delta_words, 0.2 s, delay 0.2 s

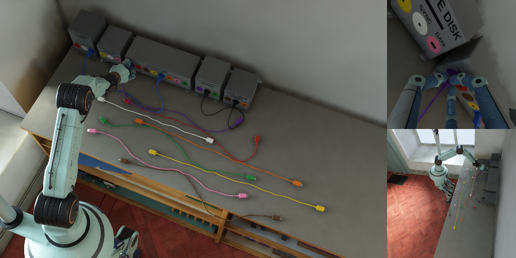R -299 1637 1112, 29 56 77, 92 -40 -5, 7, tips 0 -15 144, 3 1 139, -14 8 145. Base. Camera 2512, 0 90 43, 100 0 0

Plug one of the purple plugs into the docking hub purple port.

R right 4 down 1 away 11 tipaway 0 open 7t500524485i483491485m531483476 B500500500
